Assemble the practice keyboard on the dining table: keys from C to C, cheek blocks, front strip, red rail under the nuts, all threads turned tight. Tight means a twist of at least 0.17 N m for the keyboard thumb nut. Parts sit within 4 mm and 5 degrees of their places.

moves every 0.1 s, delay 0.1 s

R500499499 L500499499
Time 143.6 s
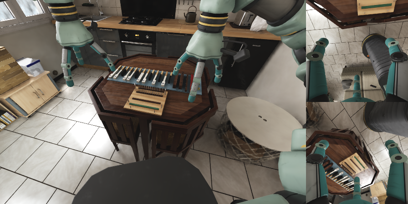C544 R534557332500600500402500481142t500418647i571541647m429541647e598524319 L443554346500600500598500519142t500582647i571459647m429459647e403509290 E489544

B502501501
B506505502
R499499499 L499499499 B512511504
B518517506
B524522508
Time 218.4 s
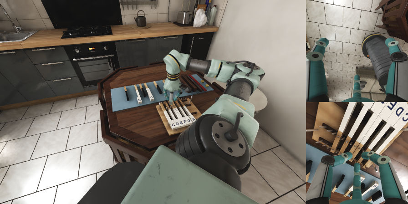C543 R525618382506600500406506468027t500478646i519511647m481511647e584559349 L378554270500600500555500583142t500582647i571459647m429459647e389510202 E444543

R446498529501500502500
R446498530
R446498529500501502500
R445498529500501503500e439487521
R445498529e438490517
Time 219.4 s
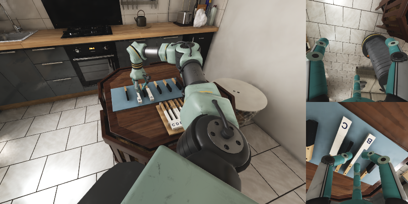C543 R476618409501600499405501469027t500478646i519511647m481511647e533548368 L378554270500600500555500583142t500582647i571459647m429459647e389510201 E444543

R497510501
R500505499
hold
hold
hold
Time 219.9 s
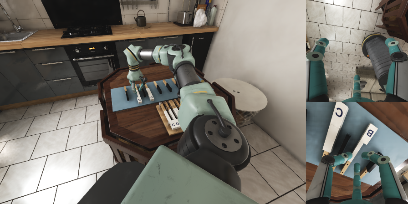C543 R473622411501600500405500469027t500478646i519511647m481511647e528550368 L378554270500600500555500583142t500582647i571459647m429459647e389510201 E444543

R501502499
R501507500501500501500
R502513500
R502517500
R501516499
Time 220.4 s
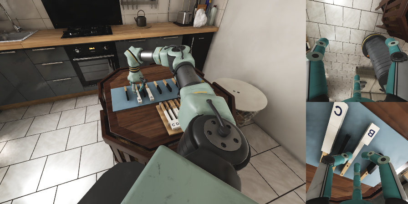C543 R473625411500600500405500469027t500478646i519511647m481511647e528552368 L378554270500600500555500583142t500582647i571459647m429459647e389510201 E444543

R500512499
R500506499
hold
hold
Rt500503501i496497500m504498500
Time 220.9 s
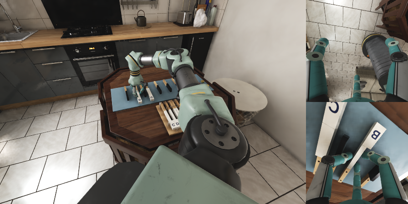C543 R473631411500600500405500469027t500478646i519511647m481511647e528555368 L378554270500600500555500583142t500582647i571459647m429459647e389510201 E444543

Rt500504501i495497500m504497500
Rt500505500i495497500m504497500
Rt500506500i495497500m505497500
Rt500501500i494497500m505497500
Rt500503498i496497498m503498498
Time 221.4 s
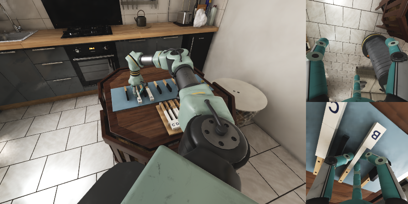C543 R473631411500600500405500469018t500483647i514508647m486508647e528555368 L378554270500600500555500583142t500582647i571459647m429459647e389510201 E444543

Rt500507496i493495495m507495495
Rt500512494i490493492m509493493
R500498498i492493494
Ri492493495m508494495
Ri494493496m506494496
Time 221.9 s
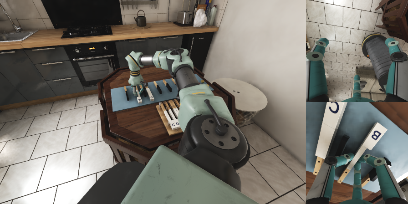C543 R473631411500600500405500469009t500483646i507507644m492507644e528555368 L378554270500600500555500583142t500582647i571459647m429459647e389510201 E444543

Rt500511495i495493496
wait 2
R500496499m504493497
R501492499
R501486498i496492497
R503479497
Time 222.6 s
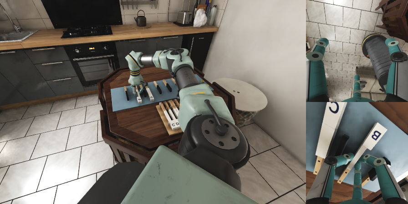C543 R473630411500600500405500469008t500483646i506507644m492507644e528554368 L378554270500600500555500583142t500582647i571459647m429459647e389510201 E444543

R508466494
R517457490
R531457484500500499500
R543467478
R552481473500500498500
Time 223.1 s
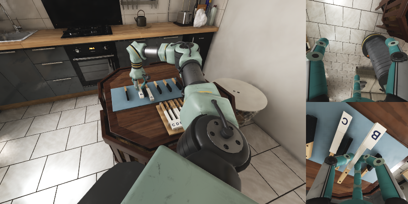C543 R479616409500600501405500469008t500483646i507507644m492507644e537548368 L378554270500600500555500583142t500582647i571459647m429459647e390510201 E444543

R555491471500500498500i497491496m503492497
R556497471500500498500
R555498471500500498500
R555499471500499498500
R556499471500499497500
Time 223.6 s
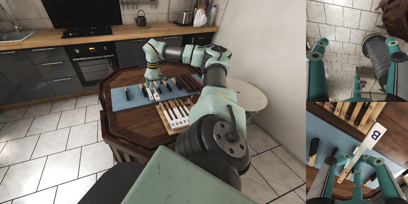C543 R503612397502600501405503469008t500483647i507506644m492506644e563551361 L378554270500600500555500583142t500582647i571459647m429459647e389510202 E444543

R556499471
R556498471500500498500
R556499471500500498500e542521466
R556499471500500497500t500512494i498491497m502492497e539520464
R556499471
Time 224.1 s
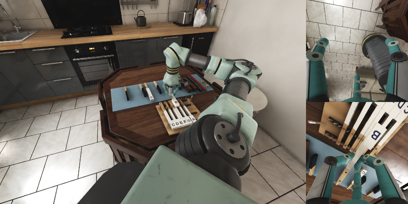C543 R529612384505600502405505468008t500483647i507506644m492506644e586560347 L378554270500600500555500583142t500582647i571459647m429459647e389510202 E444543

R555500471500500498500
R549505475500500498500e533500460
R539512479
R524517487
R512518493500500499500
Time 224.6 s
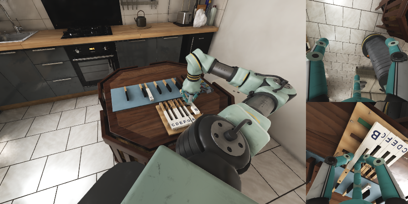C543 R552614373508600502406508468008t500483647i507506644m492506644e602565329 L378554270500600500555500583142t500582647i571459647m429459647e389510202 E444543

R504514498
R501508499t500513494i499491497
hold
Rm501492498
hold
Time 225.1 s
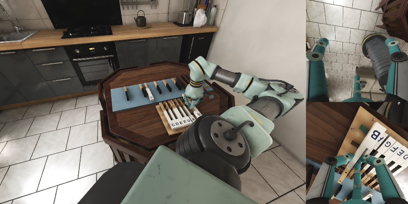C543 R555620372509600502406509468008t500483647i507506644m492506644e604567326 L378554270500600500555500583142t500582647i571459647m429459647e389510202 E444543

hold
hold
R500499498500500501500
R500500498499500502500
R500502498
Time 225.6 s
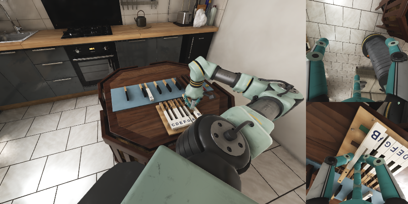C543 R555620372508600502406508468008t500483647i507506644m492506644e604567326 L378554270500600500555500583142t500582647i571459647m429459647e389510202 E444543

R501504498
R501505499
R501506499i500492498
R500506499
R500506498
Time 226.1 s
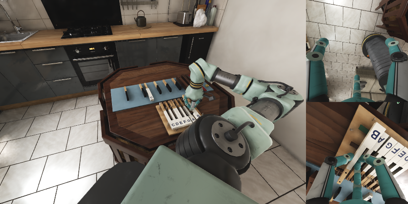C543 R555623372507600501406507468008t500483647i507506645m492506644e604568325 L378554270500600500555500583142t500582647i571459647m429459647e389510202 E444543

R500504498
R500502498t500510495i498495498m501495498
Rt500503499i500498500m500498500
R500500498t500499500i501500500m499500500
Rt500498500i502501500m498501500
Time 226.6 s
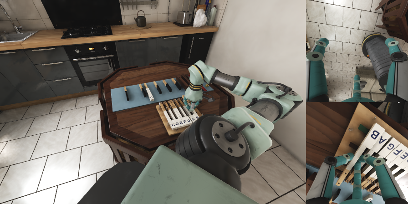C543 R555625371507600501406507468010t500482647i507507645m492506644e604569325 L378554270500600500555500583142t500582647i571459647m429459647e389510202 E444543

Rt500497500i503501500m497502500
R500498499t500497499i504502500m496502500
hold
Rt500500499i506502501m495502501
Rt500501500i506502501m495502501
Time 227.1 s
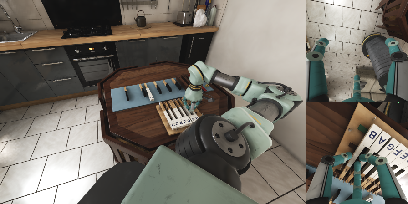C543 R555625371507600501406507468018t500478646i511509645m488509644e604569325 L378554270500600500555500583142t500582647i571459647m429459647e389510202 E444543

R500498499
R499497499i503501501m497501502
hold
Rm498501501
Rm498502501
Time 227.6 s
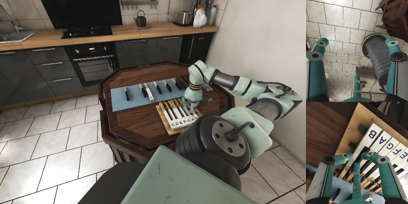C543 R554625371507600501406507468024t500479646i517510646m483509646e604569325 L378554270500600500555500583142t500582647i571459647m429459647e389510202 E444543

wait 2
R500491499
R497484501t500496500i504502500m494505501
R488481508t500494500i506503500m493504500e492494515
R476485516500501501500m495502500e482497527
R463491527
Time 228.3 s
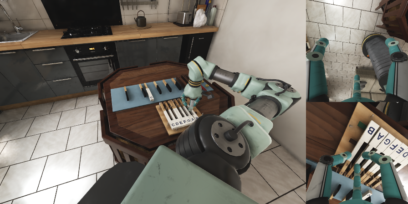C543 R552620373507600501406507468035t500474646i521512646m478513647e603567327 L378554270500600500555500583142t500582647i571459647m429459647e389510202 E444543

R454495534500501502500
R449498537
R448498537500500502500
R448498537501500502500
R448497537501500502500
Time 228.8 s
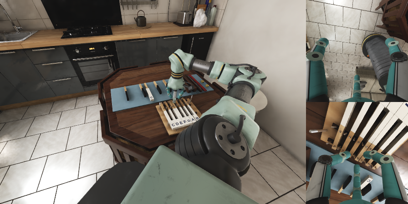C543 R530619389505600500405505469038t500473646i523513646m477513647e587562346 L378554270500600500555500583142t500582647i571459647m429459647e389510202 E444543

R448497537501500502500
R448498538500500502500
R448498538500501502500e437476529
R448498537500501502500e434478525
R452497534501500502500
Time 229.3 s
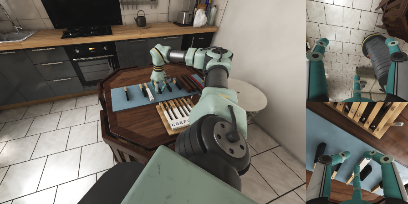C543 R506619406502600500405502469038t500473646i523513646m477513647e563552361 L378554270500600500555500583142t500582647i571459647m429459647e389510202 E444543

R458498530501500502500
R471503520501500502500
R483507511
R494507503
R499503500
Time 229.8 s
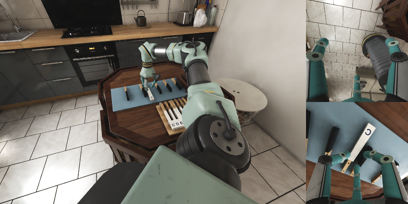C543 R491621417500600500405500469038t500473646i523513646m477513647e541548367 L378554270500600500555500583142t500582647i571459647m429459647e389510201 E444543

hold
hold
hold
hold
R501503499
R501508499
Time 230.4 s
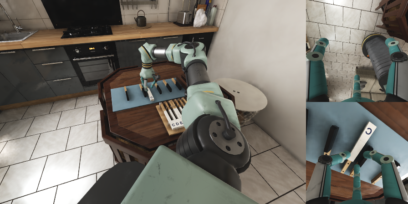C543 R491622417500600500405500469038t500473646i523513646m477513647e540548367 L378554270500600500555500583142t500582647i571459647m429459647e389510201 E444543

R500514498
R500518498
R500517499500500500500
R501513499
R500506498
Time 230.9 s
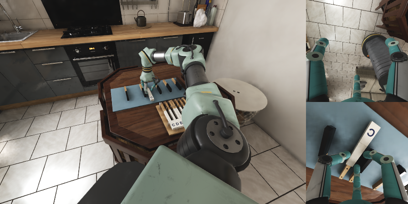C543 R491628417500600500405500469038t500473646i523513646m477513647e539551368 L378554270500600500555500583142t500582647i571459647m429459647e389510201 E444543

R501502498500500500500
hold
Rt500504500i497498500m504498500
Rt500505500i496498500m505498500
Rm505498500
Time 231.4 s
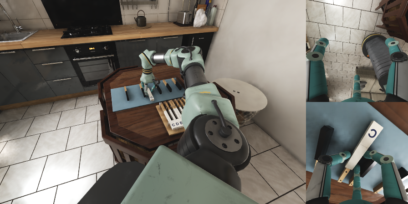C543 R491631417500600500405500469036t500474646i522513646m477513647e539552368 L378554270500600500555500583142t500582647i571459647m429459647e389510201 E444543

Rt500499500i496498500m502499500
Rt500499500i496497500m500499500
Ri496497500
Rt500504499i498498499m504497498
Rt500508497i494496496m509494496
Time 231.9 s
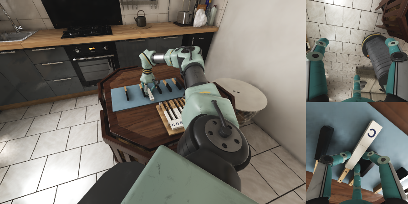C543 R491631417500600500405500469030t500474647i518511647m480512647e539552368 L378554270500600500555500583142t500582647i571459647m429459647e389510201 E444543

Rt500512496i490493494m513492494
Rt500512495i490492494
Rt500513495m507492496
Rt500512495i493493496m507492496
hold
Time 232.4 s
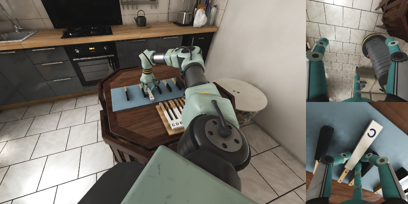C543 R491631417500600500405500469020t500476646i512510644m489510644e539552368 L378554270500600500555500583142t500582647i571459647m429459647e389510201 E444543

hold
R500495499
R500492499
R500486498
R502480497
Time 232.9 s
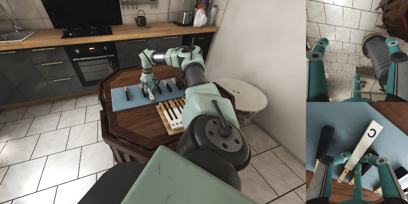C543 R491629417500600500405500469017t500476646i509510643m491509644e539552368 L378554270500600500555500583142t500582647i571459647m429459647e389510201 E444543

R509471492
R519465486
R532470478500500499500
R542480471
R548491467500500498500
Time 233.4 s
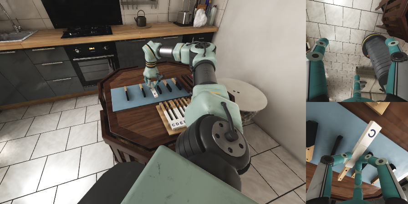C543 R499618412500600500405500469015t500477646i507509643m493509643e549548366 L378554270500600500555500583142t500582647i571459647m429459647e389510201 E444543

R550496465
R550498465500500498500
R551499465
R550498465500500498500
R551498465e543529467
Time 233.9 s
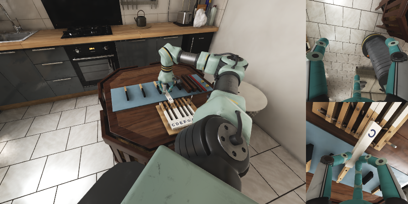C543 R522617397502600501405502469015t500477646i507509643m493509643e575556356 L378554270500600500555500583142t500582647i571459647m429459647e389510201 E444543

R551498465500500498500
R550499465
R551499465500500498500
R550498465
R547498468500501498500
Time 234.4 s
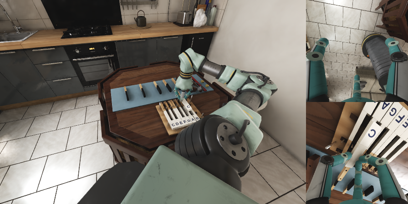C543 R545617382504600501405504469015t500477646i507509643m493509643e594567338 L378554270500600500555500583142t500582647i571459647m429459647e389510202 E444543

R540499472
R528503480
R515507488
R506507495
R502505498
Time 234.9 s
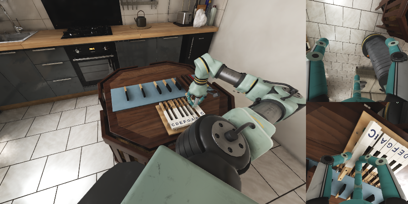C543 R559618373506600501405506470015t500477646i507509643m493509643e605568323 L378554270500600500555500583142t500582647i571459647m429459647e389510202 E444543

hold
R500500499
hold
hold
R500498499
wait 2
R500495499
